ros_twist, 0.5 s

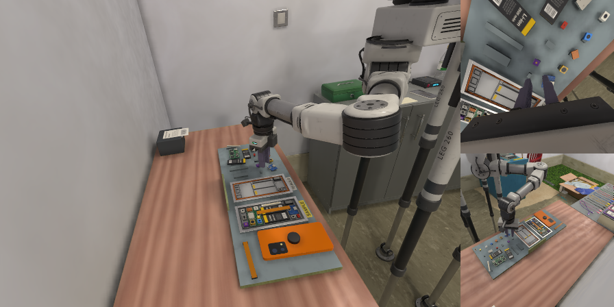R 592 -56 53, 0 1 -100, -68 -73 0, 22. Base. Camera 750 642 544, -5 -85 -53, -99 12 -11

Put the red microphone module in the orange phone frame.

twist: {linear: {x: 0.028, y: -0.173, z: -0.001}, angular: {x: 0.00, y: 0.01, z: 1.17}}
gripper: {position: 0.022}
cmd_vel: {linear: {x: 0.000, y: 0.000}, angular: {z: 0.000}}
